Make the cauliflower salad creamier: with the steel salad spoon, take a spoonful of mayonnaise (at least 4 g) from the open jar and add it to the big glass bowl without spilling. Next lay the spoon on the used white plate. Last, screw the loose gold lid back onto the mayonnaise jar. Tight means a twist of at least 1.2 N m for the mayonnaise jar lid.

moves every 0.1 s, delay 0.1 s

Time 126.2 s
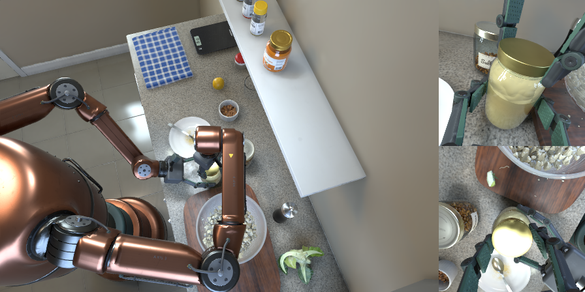C568 R496752332501600500440500420071e504698246 L495772332591541506507500400086e376703378

hold
hold
R498499500500501501519 L500500500500499500528
hold
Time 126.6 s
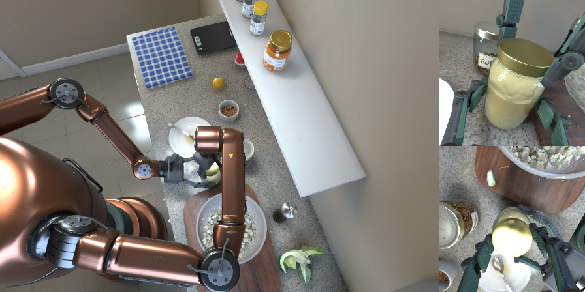C568 R496752332501600500440500420071e504698246 L495772332591541506507500400086e376703378

R499500500
hold
hold
hold
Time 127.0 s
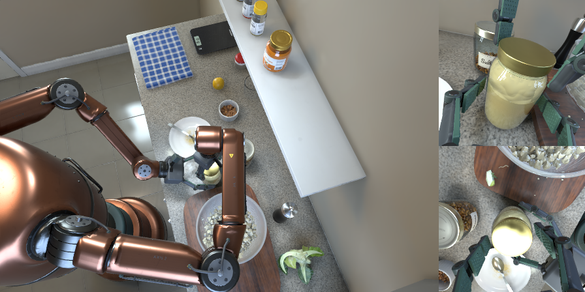C568 R496752332500600500439500421090e504698246 L495773332591541507508500400110e376703378

L499499500
R499499500
R499499500500498500500 L499499500
R499499500500489500500 L496498500
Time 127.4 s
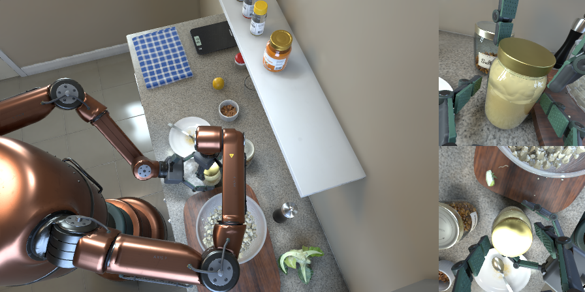C568 R496752332500600500439500421090e504698246 L495772332591541507508500400114e376703378

R499500500500477500500e500501499 L491495499
R499500500500461500500 L483492499
R499500500500450499500 L476488498e493486512
R500499500500443499500 L469483497e491481515
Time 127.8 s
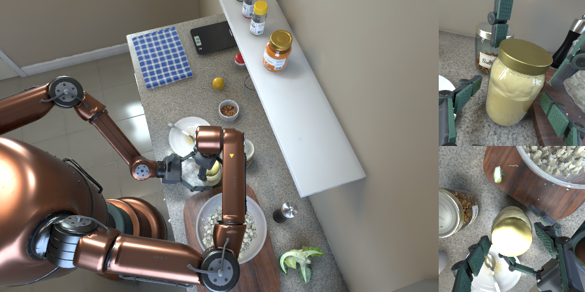C568 R496752332499600500460500408090e504698246 L492771332591541507508500400114e375702380

R500499500500442499500 L465477497
R500499500500441500500 L464471497
R499499500500444500500 L467467497
R499499500500453500500 L473466498
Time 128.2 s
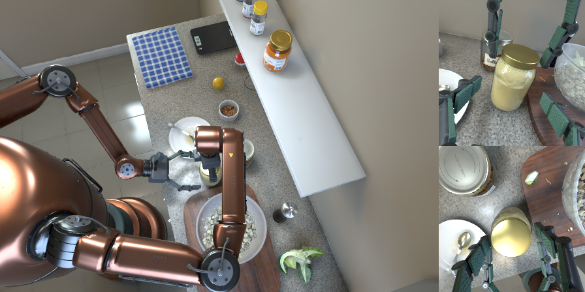C568 R496752332500600500530500405090e504697246 L481764331591541507508500400114e371694386

R499500500501464500500 L479469498
R500500500503478498500e499499493 L486475498
R500500500506488496500 L491483499
R500498499510493493500 L495492499
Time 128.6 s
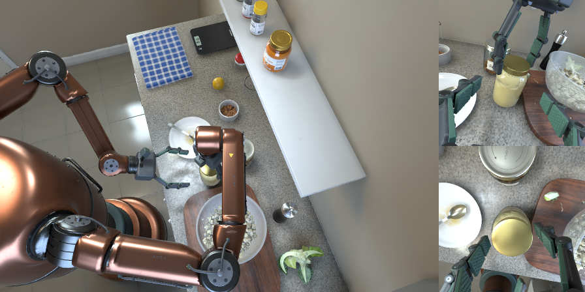C568 R496752332501600502573501432090e504696244 L472752330591541507508500400114e368684391

R500497499513493491500 L498496500
R499496499515492490500
R499497499515492490500
R500497499515492491500
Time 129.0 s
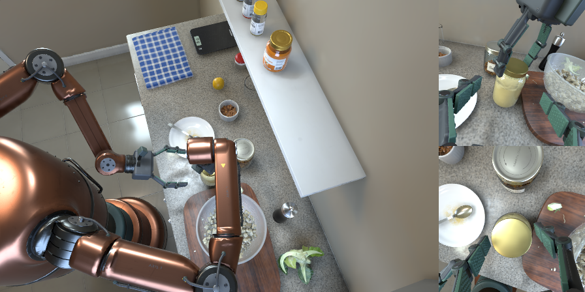C568 R496752332510598516579502438090e502690236 L471751330591541507508500400114e367683391

R499497500515491491500e486472466
R498497501515491491500e486486466
R497497501515491490500e485509463
R499497500516491490500
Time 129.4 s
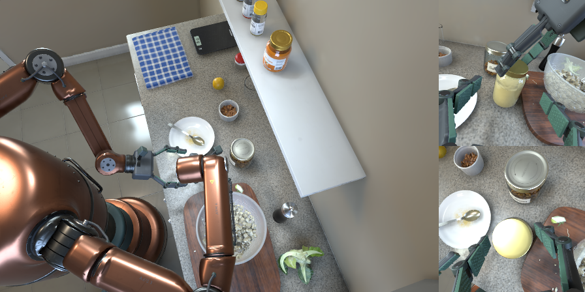C568 R496751332518592535585503448090e497681223 L471751330591541507508500400114e367683391

R500498498515492490500
R501499499513493491500 L500498500
R500501500510495493500
R500504502507497496500
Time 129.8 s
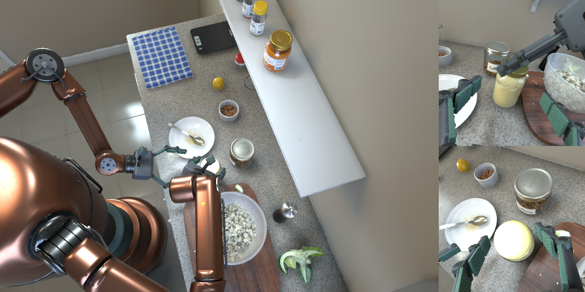C568 R496750332524581554590501457090e491691210 L471751330591541507508500400114e367683391

R501506503
hold
hold
hold
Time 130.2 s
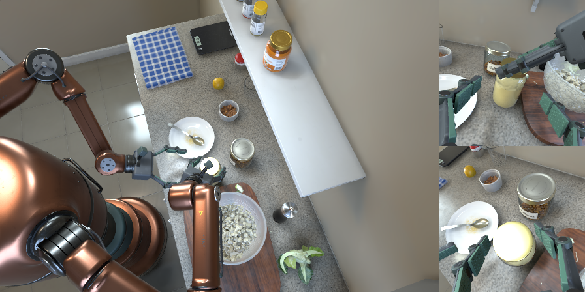C568 R496752332526576559592500460090e488696207 L471750330591541507508500400114e367683391

R499499500500500500460
R499500500500499500460
R499500500500499500460
R500500500500500500460
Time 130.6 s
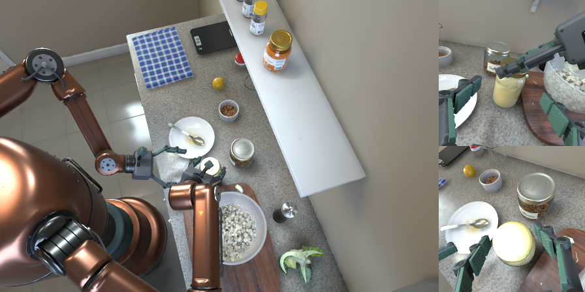C568 R496752332525576559592500460084e488696207 L471750330591541507508500400114e367683391

R500499500500500500460
R500499500500500500490
R500499500500500500490
R500499500500500500490
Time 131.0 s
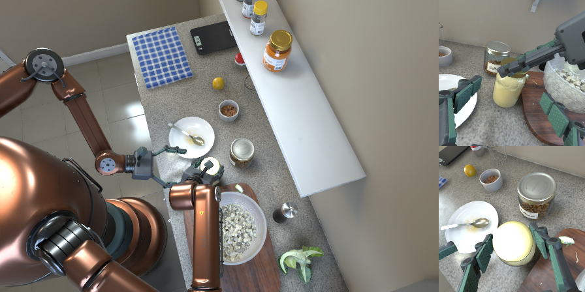C568 R496752332525577559592501461071e488696207 L471750330591541507508500400114e367683391

hold
R499494500
R499488500
R499478500
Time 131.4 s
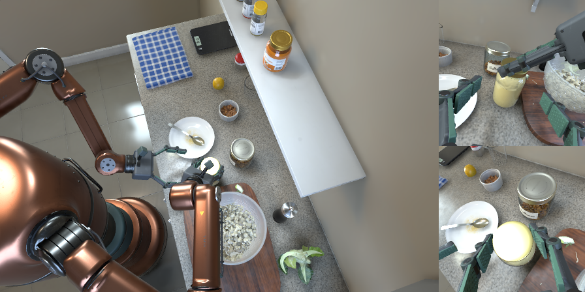C568 R496752332525577559592501460071e488696207 L471750330591541507508500400114e367683391

R499471500
R498470500
R498476500
R499486500
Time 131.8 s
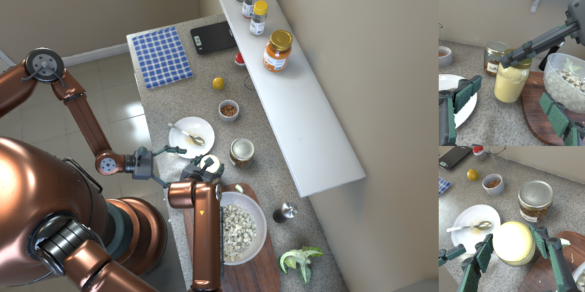C568 R496743332525577559592501461071e488694207 L471750330591541507508500400114e367683391

hold
hold
hold
hold
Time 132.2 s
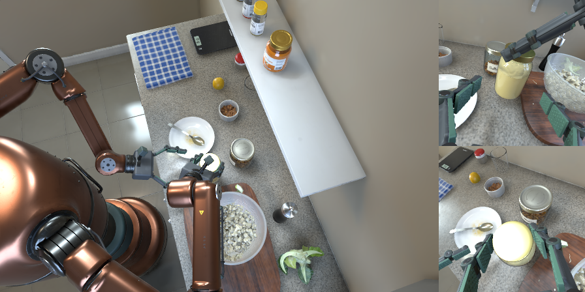C568 R496740332525577559592501461071e488693207 L471751330591541507508500400114e367683391

hold
hold
R498498500
hold
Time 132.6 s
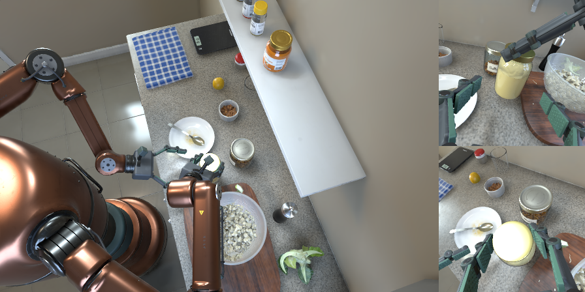C568 R496741332525577559592501461071e488693207 L471751330591541507508500400114e367683391

hold
R499497500
hold
hold
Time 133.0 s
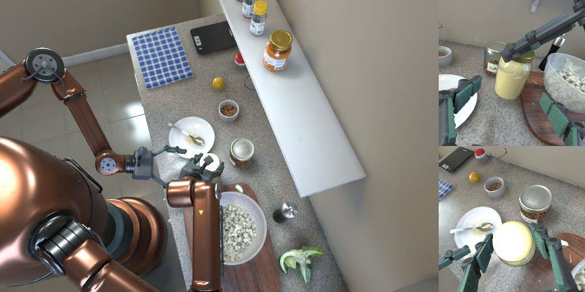C568 R496741333525577559592501461071e488693207 L471751330591541507508500400114e367683391

hold
hold
hold
hold
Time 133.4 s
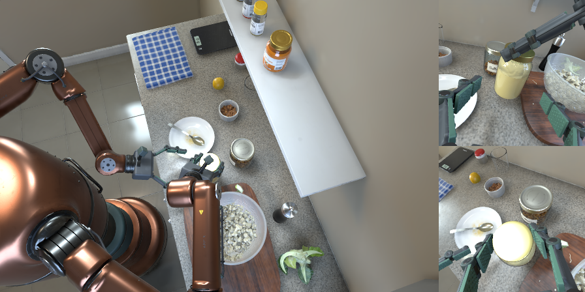C568 R496740333525577559592501461071e488693207 L471751330591541507508500400114e367683391

hold
hold
hold
hold
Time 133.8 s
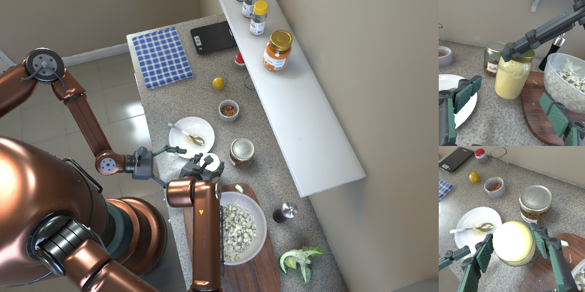C568 R496740333525577559592501461071e488693207 L471751330591541507508500400114e367683391

hold
hold
hold
hold
